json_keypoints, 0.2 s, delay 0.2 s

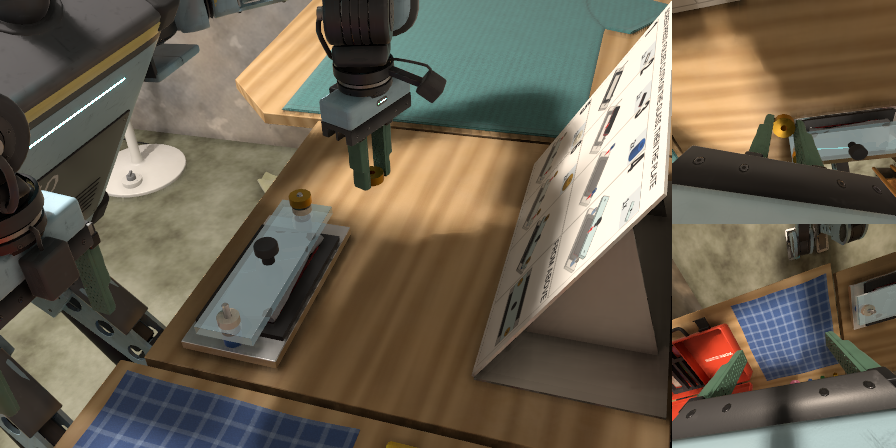R 359 -261 192, 0 0 -100, 0 100 0, 110. L 454 177 107, 0 0 -100, -29 -96 0, 28. Camera 799 -549 635, -39 70 -60, 90 42 -9
{"right": {"points": [358.9, -260.9, 312.1, 358.8, -326.0, 192.2, 358.9, -196.0, 192.1]}, "left": {"points": [453.7, 176.7, 226.7, 447.3, 153.9, 106.7, 461.0, 199.9, 106.8]}}

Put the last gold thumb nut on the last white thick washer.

{"right": {"points": [358.8, -261.1, 312.3, 358.7, -326.1, 192.3, 358.8, -196.1, 192.3]}, "left": {"points": [437.5, 121.4, 226.5, 437.9, 100.0, 106.4, 437.4, 143.6, 106.6]}}
